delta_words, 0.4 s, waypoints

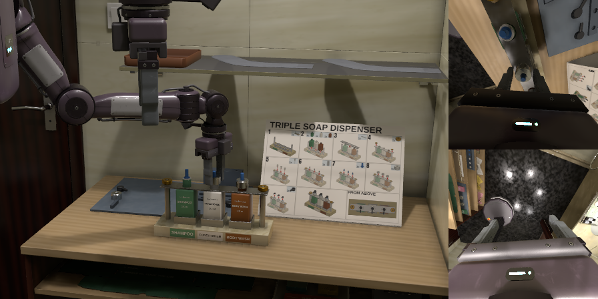R -103 183 851, 0 100 0, 16 0 -99, 110. L -23 556 1647, 1 100 -1, 59 0 81, 42. Base. Camera 721, 0 28 96, 100 -1 0

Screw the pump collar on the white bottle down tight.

R right 0 L right 0 ccw 47 B500500500
